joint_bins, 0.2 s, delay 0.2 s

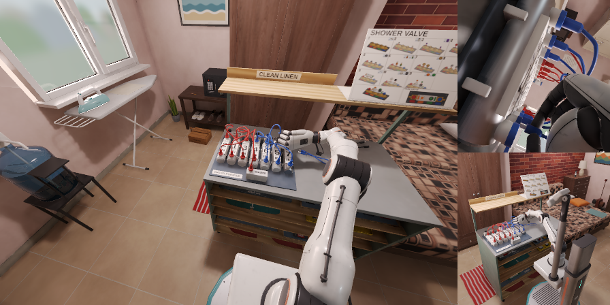R joints 17 63 50 30 123 122, 804 64 966, 60 74 -29, -77 63 2, 0, tips 24 53 153, 26 81 156, 9 64 89, -14 61 79, -32 59 72. Torso joints 470. Base. Head 14 43. Camera 22 176 1541, 71 17 -69, 23 -97 0

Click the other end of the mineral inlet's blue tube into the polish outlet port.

127 128 127 129 127 130 0 128 128 128 128 128 128 128 128 128 128 128 128 128 128 128 128 128 128 128 128 128
